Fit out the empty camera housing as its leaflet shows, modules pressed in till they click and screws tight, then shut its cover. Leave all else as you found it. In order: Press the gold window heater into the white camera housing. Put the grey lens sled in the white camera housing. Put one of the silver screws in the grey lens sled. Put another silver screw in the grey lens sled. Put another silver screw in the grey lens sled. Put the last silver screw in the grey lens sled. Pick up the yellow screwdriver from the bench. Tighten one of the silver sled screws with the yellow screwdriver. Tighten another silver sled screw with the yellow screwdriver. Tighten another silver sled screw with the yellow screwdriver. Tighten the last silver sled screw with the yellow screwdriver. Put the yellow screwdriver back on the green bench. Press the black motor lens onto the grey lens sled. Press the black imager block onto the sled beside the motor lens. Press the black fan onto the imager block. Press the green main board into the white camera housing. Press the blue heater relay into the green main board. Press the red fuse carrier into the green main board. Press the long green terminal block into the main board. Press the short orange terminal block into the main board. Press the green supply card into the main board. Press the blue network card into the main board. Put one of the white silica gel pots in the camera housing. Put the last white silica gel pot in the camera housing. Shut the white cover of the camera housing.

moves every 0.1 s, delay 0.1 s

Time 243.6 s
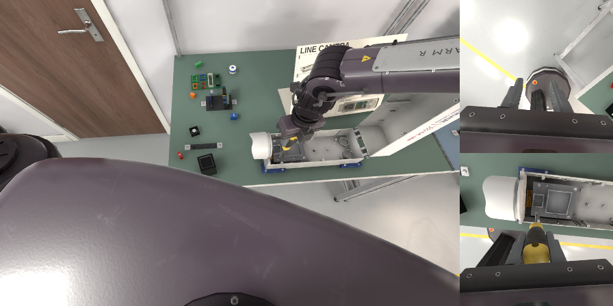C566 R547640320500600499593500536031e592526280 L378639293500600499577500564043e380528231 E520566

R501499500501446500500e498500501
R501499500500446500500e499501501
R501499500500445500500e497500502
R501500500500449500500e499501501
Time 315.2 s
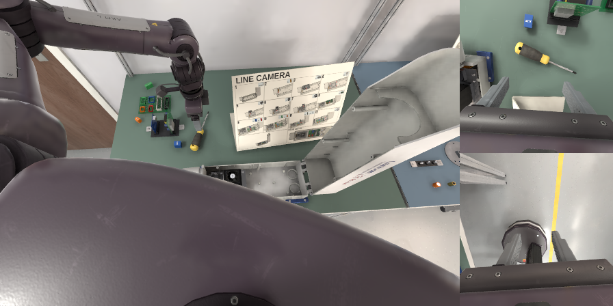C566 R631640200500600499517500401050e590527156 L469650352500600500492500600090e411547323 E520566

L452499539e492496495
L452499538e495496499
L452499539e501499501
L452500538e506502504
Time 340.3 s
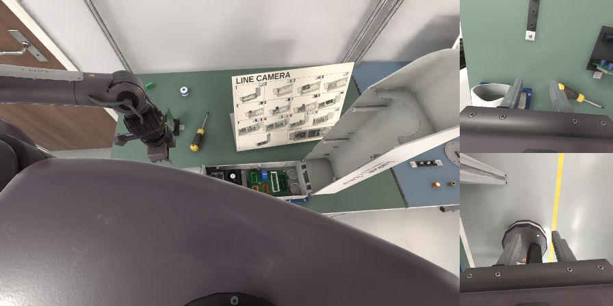C566 R631640200500600500517500401050e590528156 L445655314500600500486500599045e385549299 E520566

L443512481500490500500
L444513479500490500500e485491441
L445513478500489500500e492488446
L445513478500489501500e496490452
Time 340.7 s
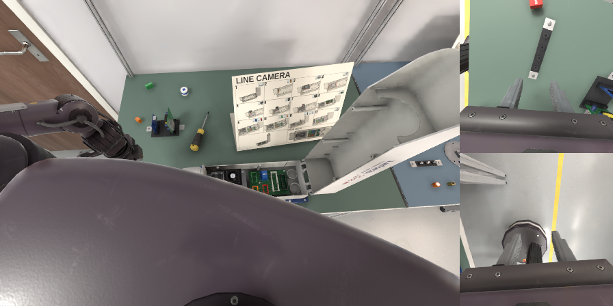C566 R631640201500600500517500401050e591528156 L420661306501600500472500596045e374548270 E520566

L446513479500489501500e500490459
L449512480500490500500e501492467
L456512483500491500500
L472514489501494500500
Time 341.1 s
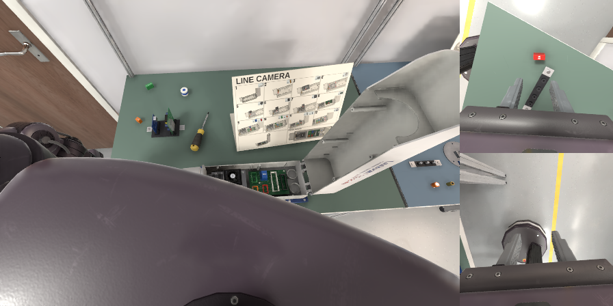C566 R631641201500600499517500401050e591529156 L397668297500600500457500590045e373545252 E520566

L487515495
L496509499
L500503501
hold
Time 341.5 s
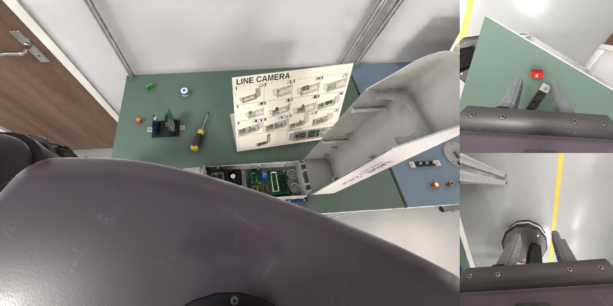C566 R631641201500600499517500401050e591528156 L391673295500600500454500589045e374545251 E520566

hold
hold
hold
L501500500
hold
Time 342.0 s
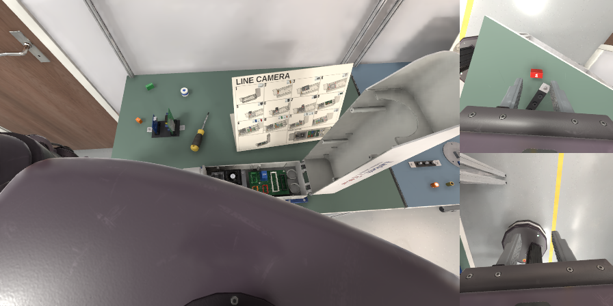C566 R631641201500600500517500401050e591528156 L391673295500600501453500589045e373545251 E520566

hold
hold
L500510501e499500515
L500520501e498502530
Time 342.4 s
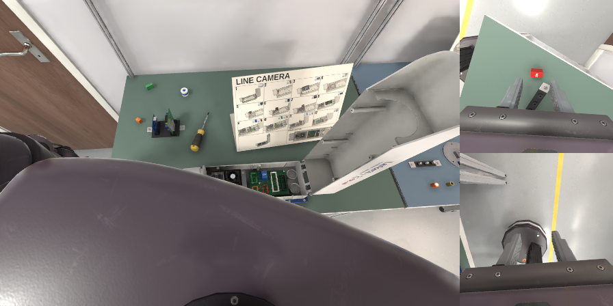C566 R631641201500600500517500401050e591528156 L391673295500600501453499588045e373545251 E520566

L500523501499499500500e500503535
L500522501e502503535
L500519500500500500500e503504530
L500514499501500500471e504504524
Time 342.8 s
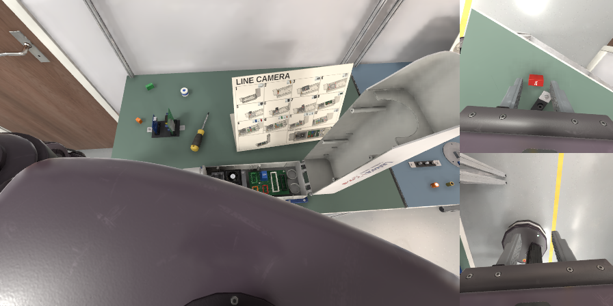C566 R631641201500600499517499401050e591528156 L391684295500600500453500588045e374546266 E520566

L500507499e503502514
hold
hold
hold
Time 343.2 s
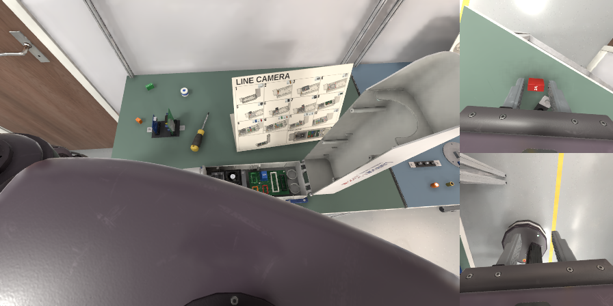C566 R631641201500600499517499401050e591528156 L391687295500600500453500588032e374547272 E520566

L500500500
hold
hold
L500490499
Re500501500 L502479500e498487484
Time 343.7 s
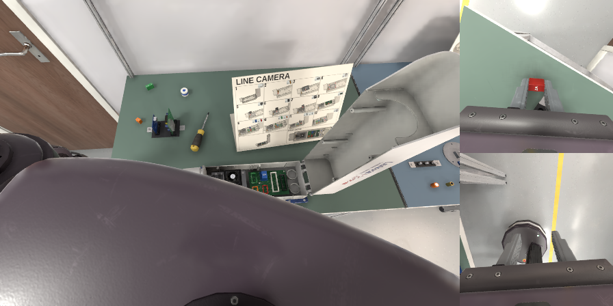C566 R631641201500600499517499401050e591529156 L391687295500600500453500588025e375547272 E520566

L513473502500501500500e499484488
L526472506499502500500e500489492
L540473512500503500500
L550475514500503500500
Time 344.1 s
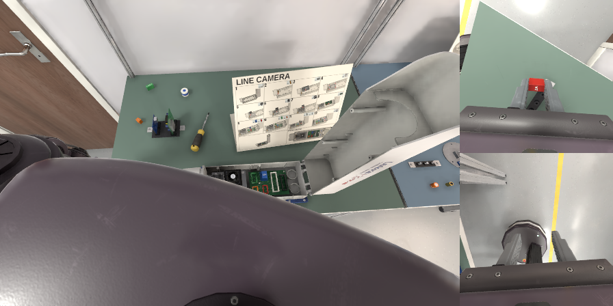C566 R631641201500600500517500401050e591529156 L397676297500600500454500589025e374541267 E520566

L553476515500503500500
L553477515499504500500
L554476515499504500500
L554476515500503500500
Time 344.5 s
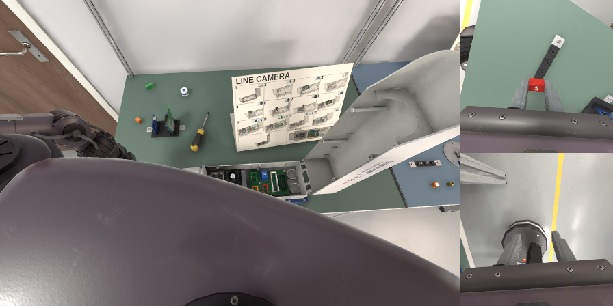C566 R631641201500600499517499401050e591528156 L420664303500600500459500591025e374543272 E520566

L554477514500503500500
L555479512500504500500
L556482509500504500500e530513557
L557485507500503500500e539508560
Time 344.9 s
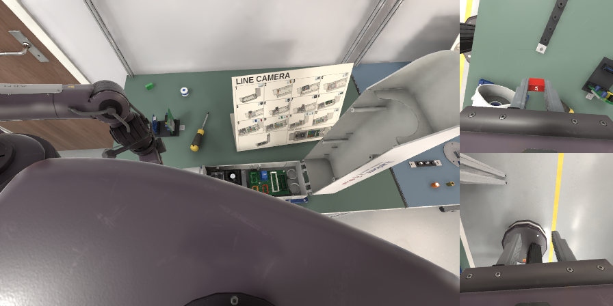C566 R631641201500600499517499401050e591528156 L445654309500600501464500593025e381551291 E520566

L558488504500503500500e548507558
L559492500499503500500
L560495497500503500500e562503548
L560497494500503499500e568493541
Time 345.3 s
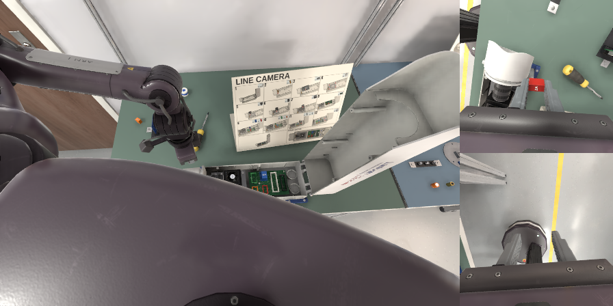C566 R631641201500600499517499401050e590529156 L471649311500600500469500595025e402555316 E520566

L559499494500504499500e572487532
L559501493500504500500e571493523
L557506489500505500500e568507512
L555514484500506499500e563514504
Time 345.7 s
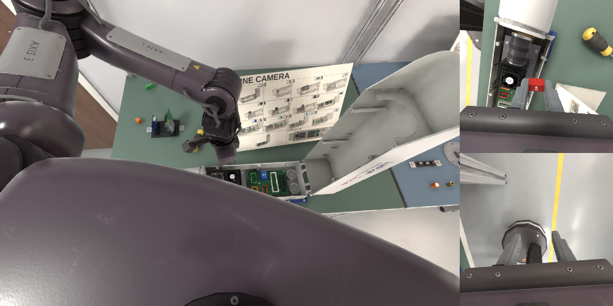C566 R630641200500600499517499401050e590528156 L497649309500600500474500596025e433552331 E520566

L550522480500507499500e558518498
L544529477500508499500e554521492
L540534475500509499500
L536534476501509499500
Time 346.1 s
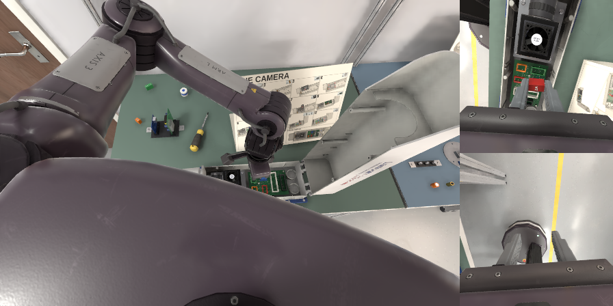C566 R630641200500600499517499401050e589528155 L520658301499600500484500599025e460560330 E520566

L524533483501506499500
L512531491500503499500e513523488
L502527496
L498520499
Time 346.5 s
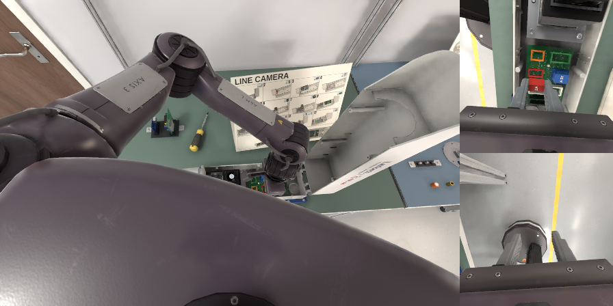C566 R630642201500600500517500401050e589528156 L532673293500600500493500600025e473571324 E520566

L498510500
hold
hold
hold
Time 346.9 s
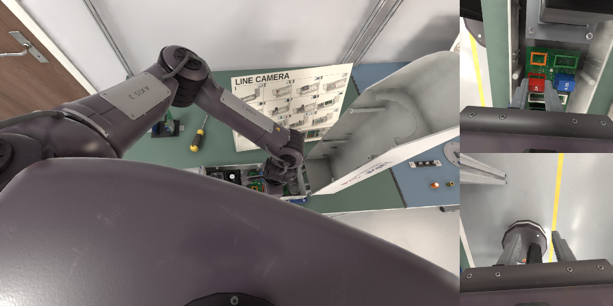C566 R630641200500600499517499401050e590528156 L532679293500600500494500600025e474574322 E520566

L499500500
hold
hold
L498502499
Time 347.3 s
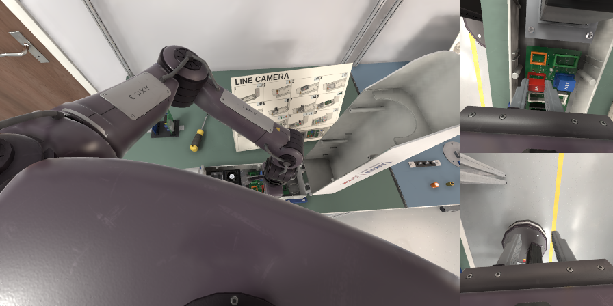C566 R630641201500600499517499401050e589528156 L532679293500600500494500600025e474574322 E520566

L498504499
L499504500
L499504500
L498504499
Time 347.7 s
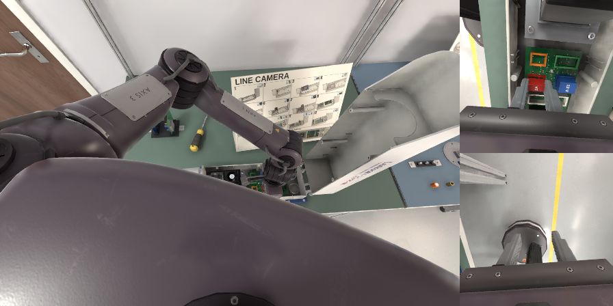C566 R630641201500600499517500401050e589528156 L532681293500600500494500600025e474575322 E520566

L499505500
L499506500
L499507500
L499508500
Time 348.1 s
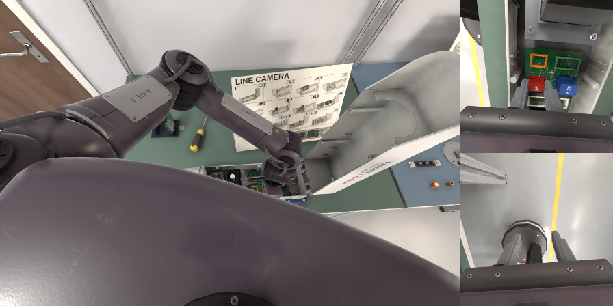C566 R630641201500600500517500401050e590528156 L532682293500600500494500600025e474576322 E520566

L499509500
hold
L499504500
L499502500
L499501500
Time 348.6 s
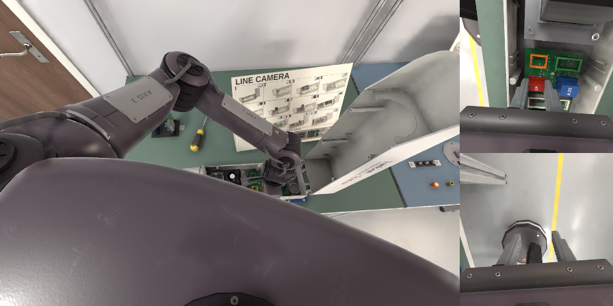C566 R630641201500600499517500401050e590529156 L532683293500600500494500600025e475576321 E520566

hold
hold
L499499499
hold
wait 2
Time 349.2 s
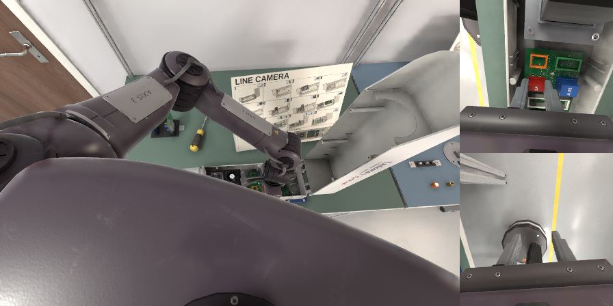C566 R630641201500600499517499401050e590528156 L532683293500600500494500600025e474576321 E520566

L499500499500500500510
L499500499500500500506
hold
hold
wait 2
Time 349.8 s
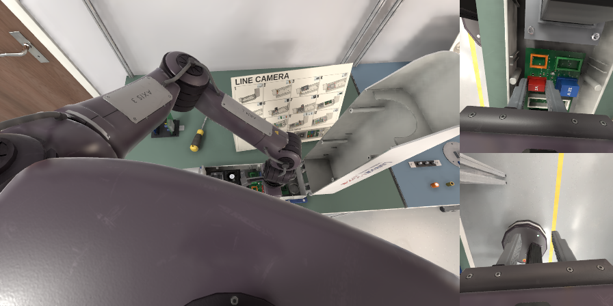C566 R630641200500600499517499401050e590528156 L532683293500600500494500600030e474576321 E520566

L498496500
L498490500
L499483500
L499475500
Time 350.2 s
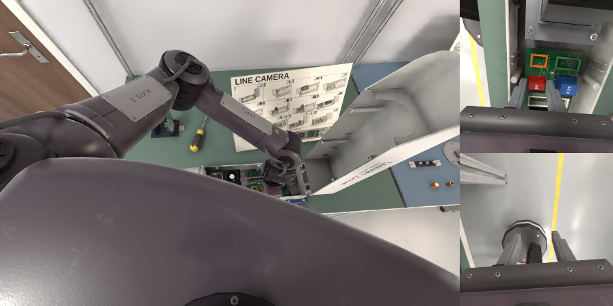C566 R630641201500600499517499401050e589528156 L532681293500600500494500600031e474575322 E520566

L499474500
L499480499
L499488500500500500523
L499494500
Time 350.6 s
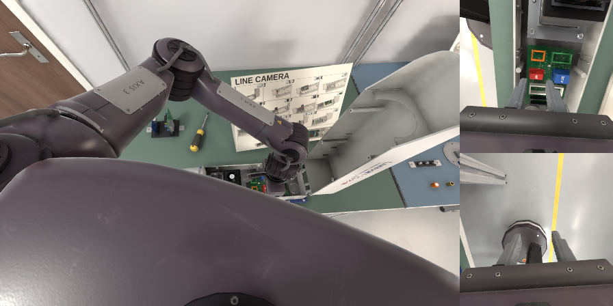C566 R630641200500600499517499401050e589528156 L532671293500600500494500600031e472571324 E520566

hold
hold
hold
hold
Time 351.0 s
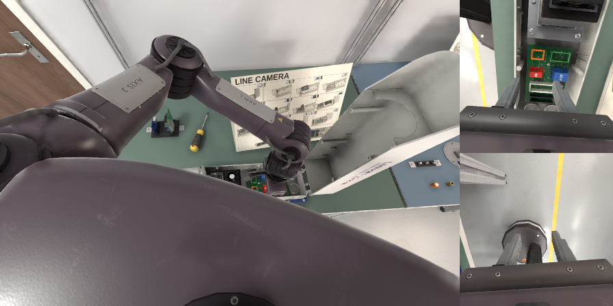C566 R630641200500600499517499401050e589528156 L532670293500600500494500600054e472570324 E520566

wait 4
L498500499
L497499498
hold
hold
L499500500
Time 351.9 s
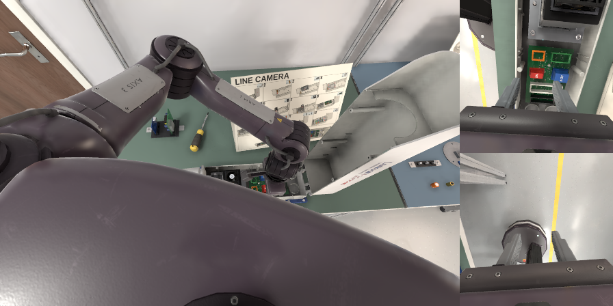C566 R630641200500600499517499401050e589528156 L532670293500600500494500600054e472570324 E520566

B502505492
B505514476
B510524458
B513531448
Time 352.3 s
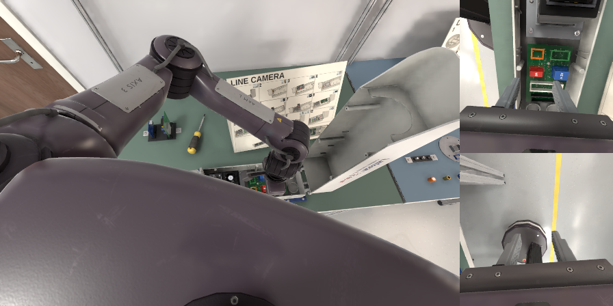C566 R629642201499600500517500401050e590528157 L531670293500600500494500600054e469570324 E520566

B513532447
B511528454
B507519468
B503508486
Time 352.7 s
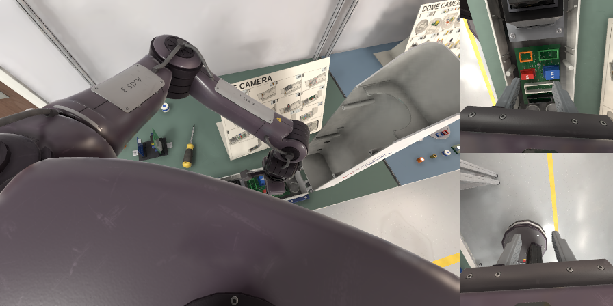C566 R631641200500600499517499401050e593528155 L533670293500600500494500600054e473570323 E520566

hold
hold
hold
hold
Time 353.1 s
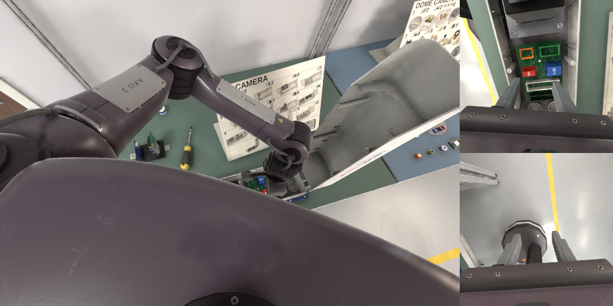C566 R630642200500600500517500401050e589528156 L532670293500600500494500600054e471570325 E520566

hold
hold
hold
hold
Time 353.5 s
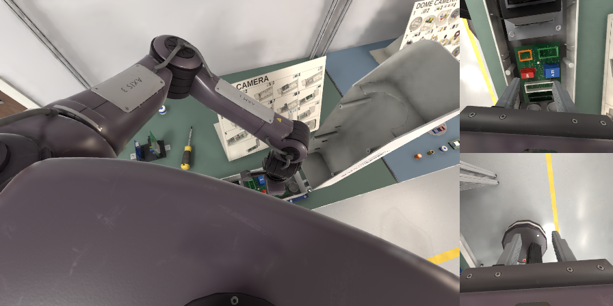C566 R630641200500600499517499401050e590528155 L532670293500600500494500600054e472570324 E520566

hold
L488499505501495500500
L476499513501490499500
L464500521501486499500
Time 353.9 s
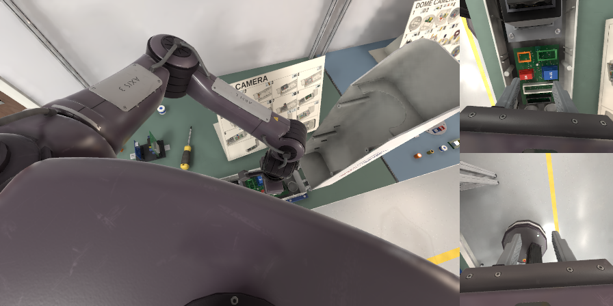C566 R630642201500600500517500401050e589528156 L528670295500600501488499599054e469570325 E520566

L456500526502482499500
L451499529503479499500e451492508
L449499529502478499500
L449499530502477499500
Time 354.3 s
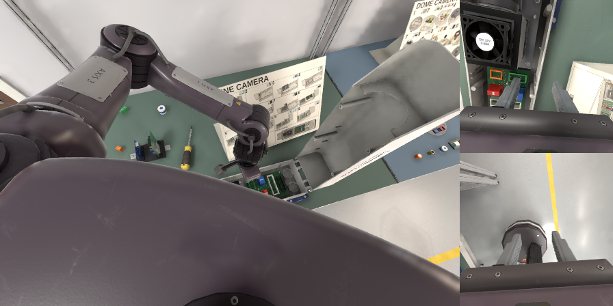C566 R630641200500600499517499401050e590528155 L509670307501600504461497592054e450569329 E520566

L448500530503477500500
L448500530503478500500e449489491
L447499530502478499500e450486487
L448499530502477499500e452489483
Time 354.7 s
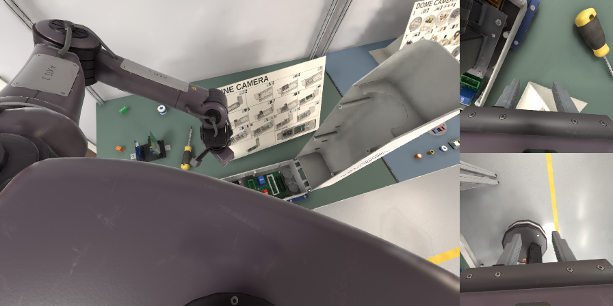C566 R630641200500600499517500401050e590529156 L487670321500600508431494572054e426565327 E520566

L448500531503477499500e457491480
L447499531503478499500e462488479
L447499530502478499500
L448500530502477499500
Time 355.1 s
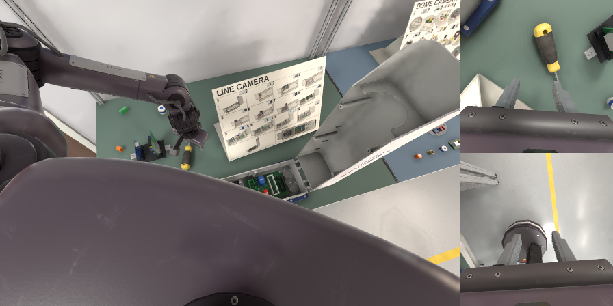C566 R631641200500600499517500401050e590529156 L464669335498599511410493544054e406559318 E520566

L448500530503477500500
L447499530503478500500
L448499530503478499500
L448499530503477499500
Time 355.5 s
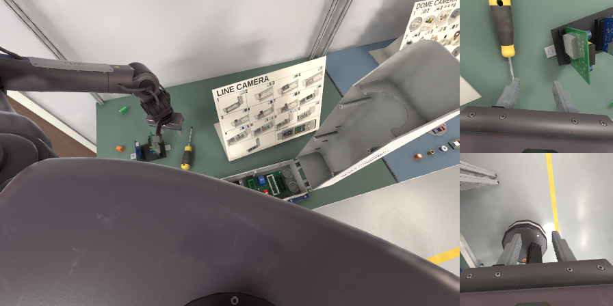C566 R631641200500600499517499401050e591529156 L441669349494599514401493509054e394556309 E520566

L448499529503477499500e493496492
L448499530502478499500e496496496
L448499530502478499500e499499499
L449499529503477500500e501500501
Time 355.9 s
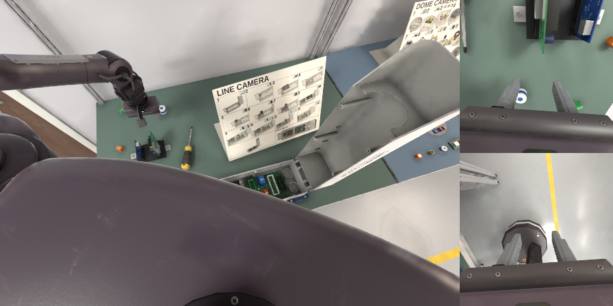C566 R631641200500600499517499401050e591528156 L417669363491599514404495474054e390555304 E520566

L448499529503477500500
L448499529503478499500
L449499529503478499500
L453499527503480500500
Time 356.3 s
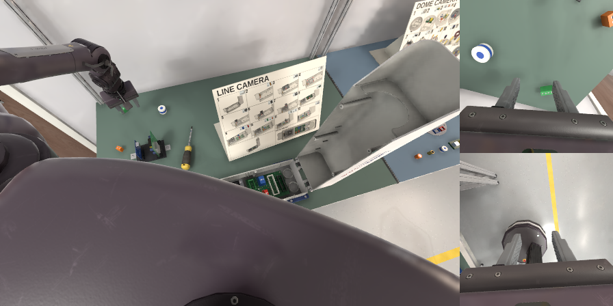C566 R631641200500600499517499401050e591528156 L394669376487598514419498442054e392556306 E520566

L459500523502482500500
L474506514501488500500
L488511506501495500500
L496507501
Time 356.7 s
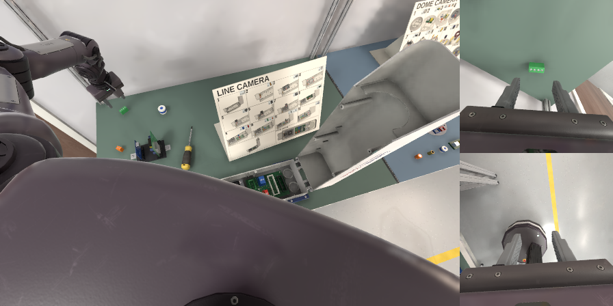C566 R631641200500600499517499401050e591528155 L380671385485598513434500425054e400562313 E520566

L499501499
hold
hold
hold
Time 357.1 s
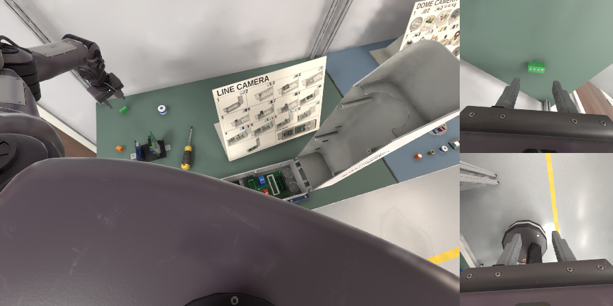C566 R631641200500600499517499401050e591528156 L379673385485598514434500425054e402564314 E520566

hold
L501499499
L502499499
L501499499
hold
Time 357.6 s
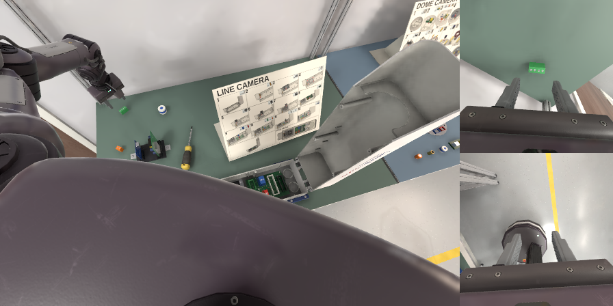C566 R631641200500600499517499401050e591528155 L379673385485598514434500425054e401564313 E520566

hold
L500509499
L500520499
L500523499
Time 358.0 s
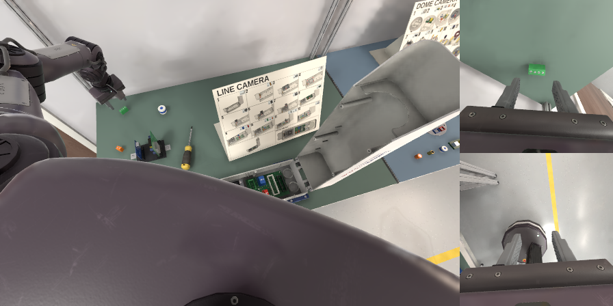C566 R631641200500600499517499401050e591528156 L379676385485598514434500425054e403565314 E520566

L499521499
L499518499
L500514499501501501470
L500507499
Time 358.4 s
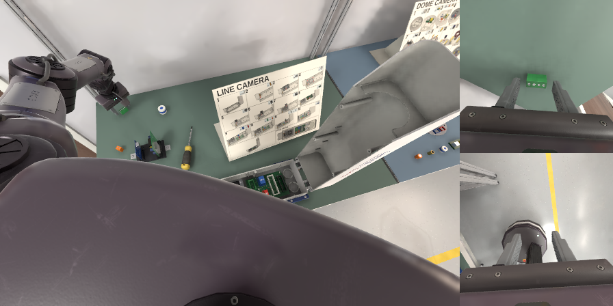C566 R631641200500600499517499401050e591528155 L379685385485598513434500425054e411574316 E520566

L500501499500500500500
hold
hold
hold
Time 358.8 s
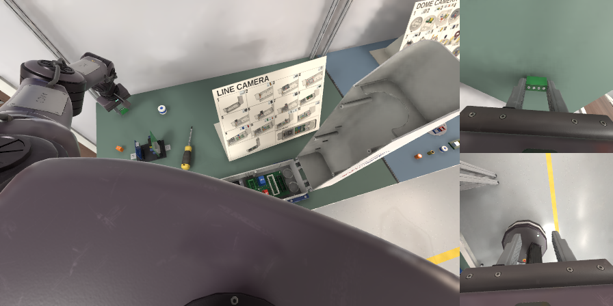C566 R631641200500600499517499401050e591528155 L379686385485598514434500425033e413576317 E520566

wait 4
L499499498
hold
hold
hold
L500489498
